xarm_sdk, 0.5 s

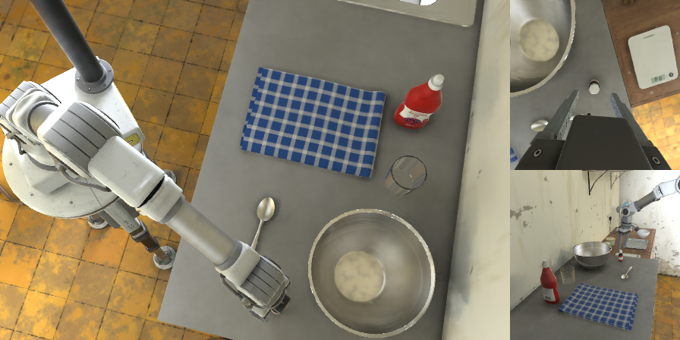R 579 228 114, 16 7 -99, 36 -93 0, 62. Camera 596 167 1174, -25 16 -96, 52 85 0
arm.set_servo_cartesian([578.7, 228.0, 114.2, -179.8, -9.9, 21.4])
arm.set_gripper_position(659)

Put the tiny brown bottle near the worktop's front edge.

arm.set_servo_cartesian([585.3, 233.2, 50.1, -179.8, -9.9, 21.3])
